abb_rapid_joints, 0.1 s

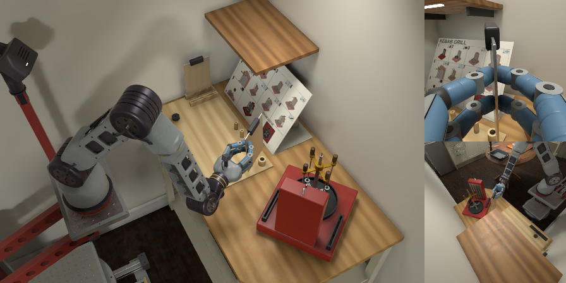R joints 46 36 126 -75 -85 107, 815 -197 263, 88 47 0, 47 -88 0, 0, tips 18 -6 145, 18 6 146, -18 7 145, -18 -5 145. Torso joints 391. Base. Camera 336 -1010 1421, 26 59 -77, 89 -45 -5
MoveAbsJ [46.0,36.4,125.6,-74.9,-85.0,107.3], vmax, fine, tool0;
g_MoveTo 0.0;
Set_thumb [18.2,-5.9,145.4];
Set_index [18.4,6.0,146.2];
Set_middle [-18.4,6.8,145.4];
Set_ring [-18.4,-5.3,145.2];
Set_torso [391.2];
Set_base [0.0,0.0,0.0];

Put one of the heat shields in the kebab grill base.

MoveAbsJ [51.6,38.5,120.8,-79.4,-85.9,110.2], vmax, fine, tool0;
Set_thumb [18.2,23.1,126.3];
Set_index [18.4,-35.0,112.2];
Set_middle [-18.4,-33.3,115.4];
Set_ring [-18.4,33.5,114.6];
Set_base [0.2,0.0,0.0];
